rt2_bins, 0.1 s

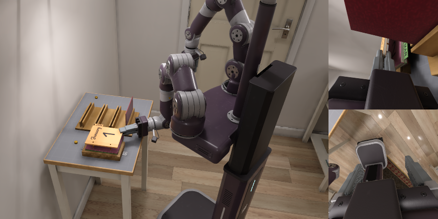R 350 -221 217, 0 0 -100, 0 -100 0, 94. L 383 231 75, 46 88 -3, 4 -6 -100, 6. Base. Camera -404 932 1018, 49 -63 -61, -76 -65 5

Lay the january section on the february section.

0 128 128 128 128 128 128 0 128 129 127 128 128 128 255 128 128 128
